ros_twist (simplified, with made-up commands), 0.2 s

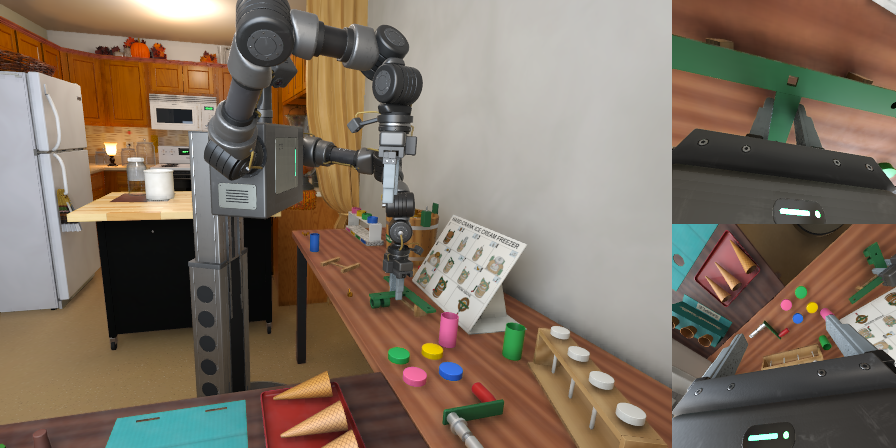R 494 -397 412, 0 0 -100, 0 100 0, 110. L 504 -25 41, 0 0 -100, 52 -86 0, 29. Base. Camera 547 -1177 519, -20 95 -22, 98 21 3

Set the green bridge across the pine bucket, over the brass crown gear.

right_twist: {linear: {x: 0.000, y: 0.000, z: 0.000}, angular: {x: 0.00, y: 0.00, z: 0.00}}
right_gripper: {position: 0.110}
left_twist: {linear: {x: 0.000, y: 0.000, z: 0.065}, angular: {x: 0.00, y: 0.00, z: 0.00}}
left_gripper: {position: 0.000}
cmd_vel: {linear: {x: 0.000, y: 0.000}, angular: {z: 0.00}}
